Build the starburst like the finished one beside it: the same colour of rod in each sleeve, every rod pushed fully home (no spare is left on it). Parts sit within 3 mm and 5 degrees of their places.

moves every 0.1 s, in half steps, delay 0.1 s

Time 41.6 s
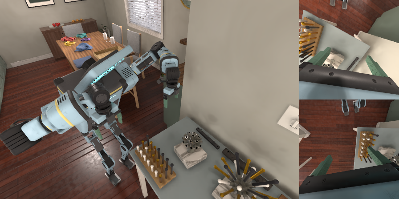C540 R450644366500600500565500576110e384608332 L530667439500600499565500576110e515609516

hold
R500494500e506510493 L500494500e496488500
R499480503e519520487 L500478500e487466499
R499464503499500498500e525516487 L498462501499500498500e480444499
R498450501e525504493 L498450501e478434499
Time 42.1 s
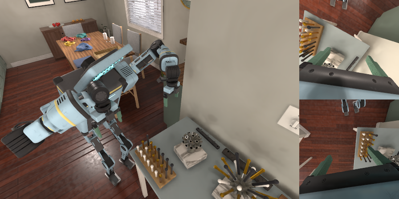C540 R450641367500600500565500576110e386610331 L530664439501600499565500576110e514606516

R496440501497500499500e523494500 L498440501497500499500e476430498
R498450501e517486505 L499448503e480438499
R499456503e509478507 L498452501e484442497
R499456503500500500500e503474509 L500458500e483444495
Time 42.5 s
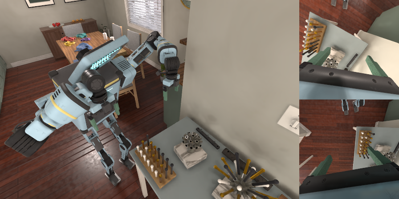C540 R449629367502600499565500576110e390609331 L529651440502600498565501576110e509592516

R500460500e500474511 L500462500e483448495
R500466500e496472512 L500464500e485452495
R502464499e491466516 L500464500e483452494
R503474497501500502500e489468517 L502476499e485460488
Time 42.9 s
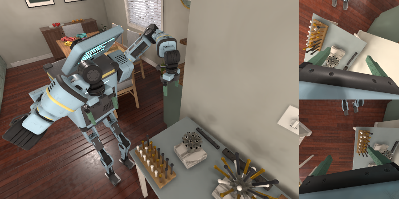C540 R449619367502600499565500576110e390603333 L529642439502600498565501576110e505580514

R505494496503500503500e488480515 L504496499503500501500e492474484
R507506495e493494509 L503508497503500503500e499490485
hold
R502508499501500502500
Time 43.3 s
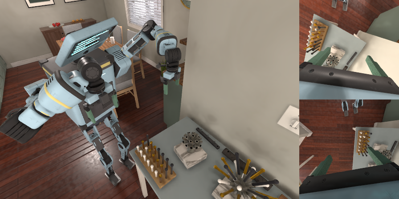C540 R450619366500600501565499576110e388598337 L530642439500600500565500576110e503574511

hold
hold
L487492511497502499500e502506523
L473490520496504500500e504512539
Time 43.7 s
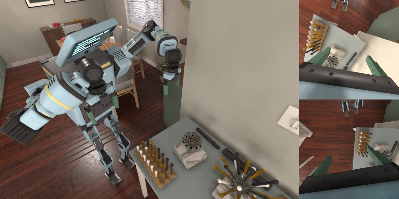C540 R450619366500600500565500576110e388598336 L529641439500600499565500576110e503574511

L460484530494508500500e497510556
L447480536491512499500
R498496501 L439474542493510498500
L432476546498502501500
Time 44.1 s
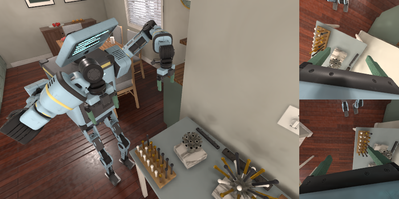C540 R450618366500600500565500576110e388598337 L520638446501600494570504572110e503576523

L439482548504494500500
L452490543509490501500
L466494534509490501500
L475498524505494502500
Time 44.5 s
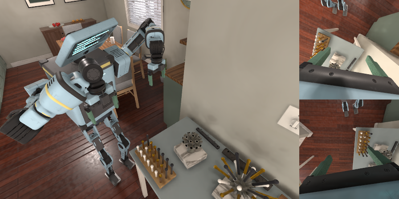C540 R450618366500600500565500576110e388598337 L507635457501600498566501575110e497575535

L485500512503496501500
L495500504
hold
hold
B501501503
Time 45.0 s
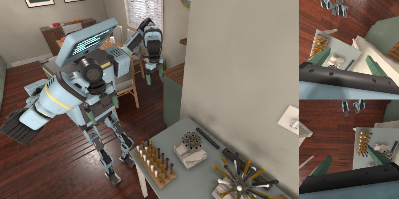C540 R450618366500600500565500576110e388598337 L505635459501600499564500576110e497575536

B502504510
B505509521
B508514533
B510519544
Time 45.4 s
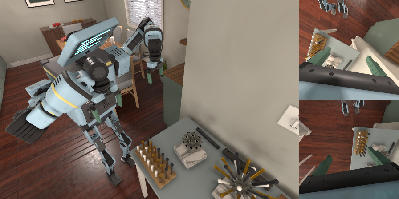C540 R456618370500600501561499579110e394598337 L507634464501600499561500579110e496575540

B511523553
B513527561
B514529567
B515531573
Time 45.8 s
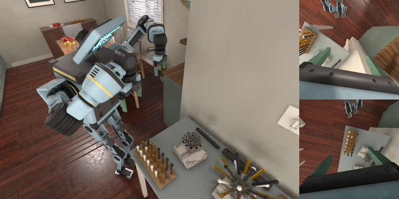C540 R481618387500600501547500588110e423598343 L516635489501600499547500588110e492575560

B515532575
B516534577
B516533577
B515532574
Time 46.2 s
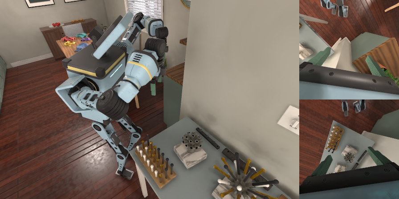C540 R510618417500600500525500597110e463598360 L520635524501600499525500597110e481575587

B514531571
B514529566
B512525559
B511521551
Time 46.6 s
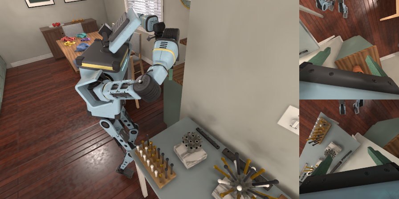C540 R529618449500600500504500600110e496598385 L516635556501600499504501600110e464575609

B509517541
B507513530
B504508520
L499498498
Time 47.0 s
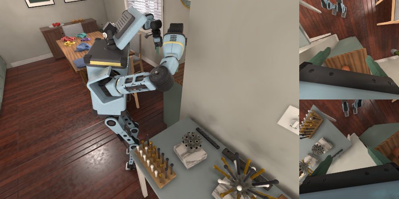C540 R537618468500600500493500600110e513598402 L512635572501600499492501600110e452575621

hold
hold
hold
hold
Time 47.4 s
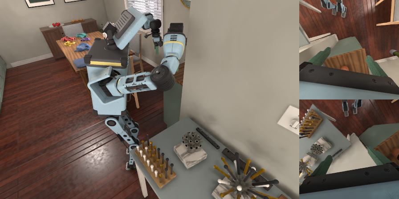C540 R537618468500600500492500600110e514598404 L511634572501600500492500600110e451575622

hold
hold
hold
hold
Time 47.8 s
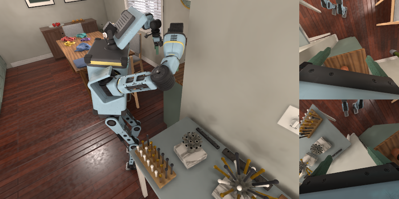C540 R537618468500600500492500600110e515598404 L511634573501600500492500600110e451575622

hold
R500502504503500501500
R498506507505500502500
R497508510508502505500
R496510512511502507500
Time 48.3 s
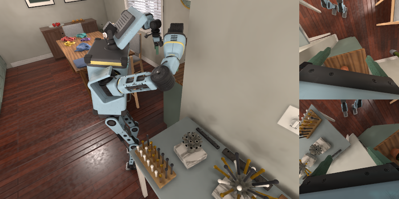C540 R537619469499600502492498600110e515599404 L511634573501600500492500600110e451575622

R495512517515504507500
R492512520518504508500
R491512522519504510500e506532493
R490512525522506513500e506538493
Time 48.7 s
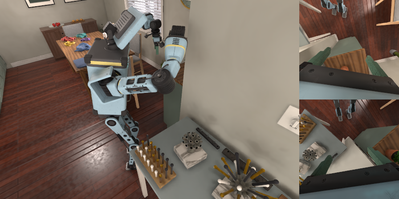C540 R535622474493599515495485599110e516604402 L511634573501600500492500600110e451575622

R489512528525508516500e505540490
R490510529528508518500e502540489
R488510530530510519500e501546487
R488504530531512521500e501548485
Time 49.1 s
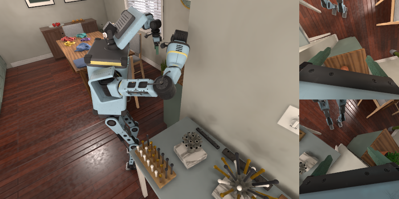C540 R533624479484593532503469595110e517611401 L511635573501600500492500600110e451575622

R487500528532514524500e499552485
R489494528536516527500e496554484
R492488524536518529500e491556482
R494488519538518533500e489560483
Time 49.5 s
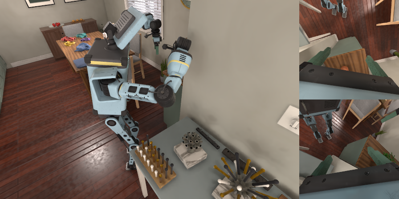C540 R531624485473579556520448583110e516622397 L511634573501600500492500600110e451575622

R497480516538520535500e486562480
R502476510537522537500e482562479
R508472504539524541500e477564479
R515466494539524541500e473562478
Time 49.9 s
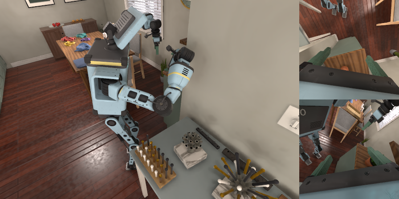C540 R530620489467551579547436561110e513635393 L511635573501600500492500600110e451575622

R522470485540526545500e470566477
R529468474541526547500e465564474
R536468463539526549500e459562475
R541468455539528549500e455558476
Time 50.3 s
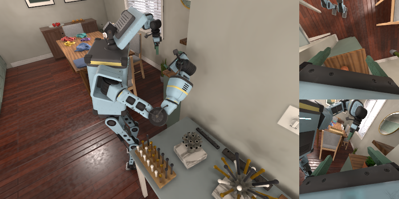C540 R536612485475509596580446526110e504652387 L511635573501600500492500600110e451575622

R548474444540528551500e451556476
R552480432541528553500e445554473
R556486422539528554500e444548474
R556494415539526554500
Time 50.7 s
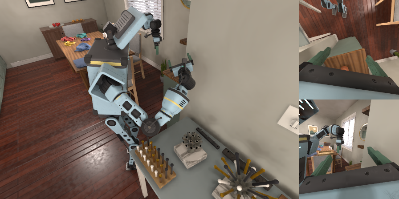C540 R545607474496478597597474498110e496661382 L511634573501600500492500600110e451575622

R557500405541526553500
R556510396540528551500
R554518391540528551500
R548526388539528549500
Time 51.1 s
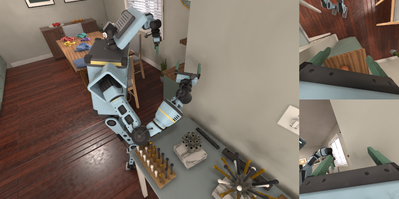C540 R559607450534454582594524475110e478671374 L511634573501600500492500600110e451575622

R543532386539526548500
R538538382539526548500
R529544383538528546500
R521548384537528544500
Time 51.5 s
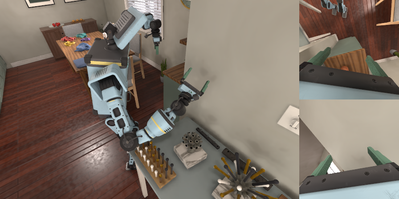C540 R567614428562451561575559470110e467673370 L511634573501600500492500600110e451575622

R515552384537528542500
R508552388536528540500
R499554394535528536500
R493554400534528534500
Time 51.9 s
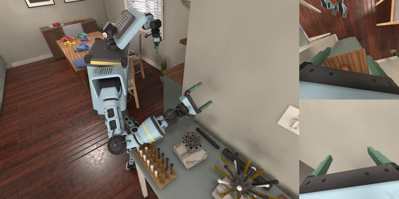C540 R570626400589464529542588480110e450671364 L511634573501600500492500600110e451575622

R488554404533528533500
R482550411530528529500e454474481
R478550417528528530500
R475546426527528526500
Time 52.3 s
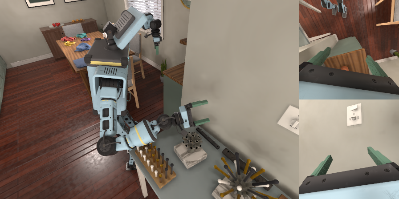C540 R568636381598481506519598494110e441667360 L511635573501600500492500600110e451575622

R473544431526528525500e467472486
R469544439523526523500e469464484
R467540446521524522500e474464486
R467538450518524521500e477470489
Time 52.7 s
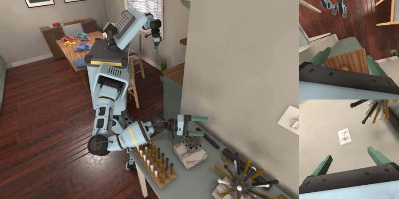C540 R562646366599501484501599512110e434660357 L511634573501600500492500600110e451575622

R466534455518524519500e481466488
R468532460517524517500e485468488
R469528467514522516500e488474491
R468524471512520515500e488472491
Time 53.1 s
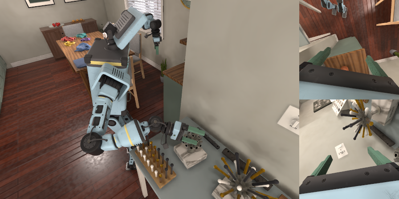C540 R554655356592520466489596527110e428652354 L511634573501600500492500600110e451575622

R470524477512518515500e493472492
R472522481511518513500e495476493
R474518482509516512500e495476493
R475518484508516510500e496482495
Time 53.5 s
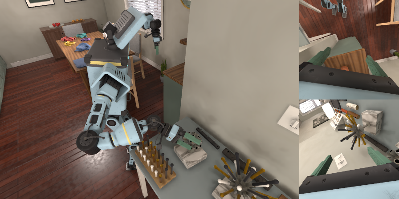C540 R548659351585531457485592537110e427648353 L511634573501600500492500600110e451575622

R476514487507514508500e496482495
R479512491505512509500e498482494
R482510492505510507500e499486496
R487506494504508505500e503490497
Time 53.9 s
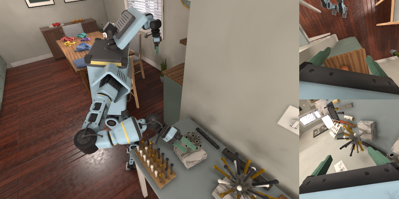C540 R543663348577540451482588543110e426644352 L511635573501600500492500600110e451575622

R488508496504508505500e501490497
R490508497501506504500e502494499
R495504498501504502500e499494498
R497502499
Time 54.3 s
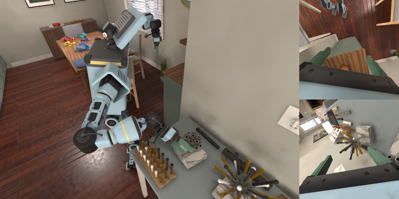C540 R540664347573543447482587546110e426642352 L511634573501600500492500600110e451575622

hold
hold
hold
R500498500501500502460
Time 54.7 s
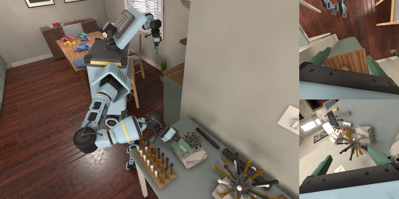C540 R540664347573544447482587547110e426642351 L511634573501600500492500600110e451575622

R496492500506500504460
R490488502513498506460e494512507
R482490504521496509460e488524507
R475494507528496511460
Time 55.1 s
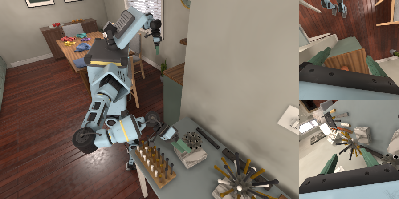C540 R538663347571550451478583552066e425642352 L511635573501600500492500600110e451575622

R468500505531494510465
R463512505536494510500
R463518503537492508500
R462524501536492504500
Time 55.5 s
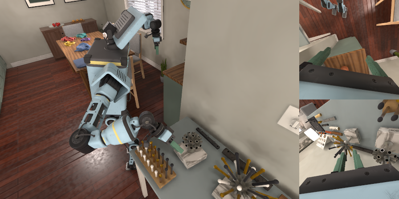C540 R531664348568566468470565569023e420647354 L511635573501600500492500600110e451575622

R461530499535490502500
R461536497536488500500
R461542497535488498500
R459546498535486496500
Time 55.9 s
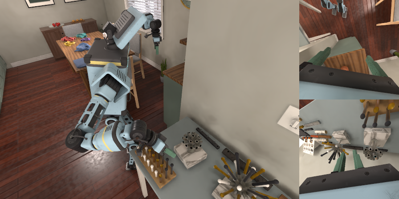C540 R522671348569572492463544581023e411652359 L511634573501600500492500600110e451575622

R457550499534484494500
R456556497533484492500
R454562498531482493500
R452564498531480491500
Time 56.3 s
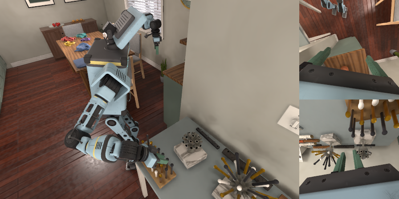C540 R511684347572566522453522585023e403662367 L511634573501600500492500600110e451575622

R451568499530480489500
R451570499527480488500
R448574502526478488500
R448576504526476488500
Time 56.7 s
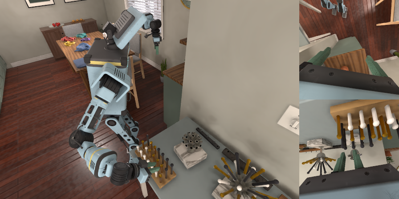C540 R500699347571552546441509580023e403671374 L511634573501600500492500600110e451575622

R450578503526476488500
R453576506523476487500e537518495
R463562509517478489500e537506484
R474548510514482493500e537504484
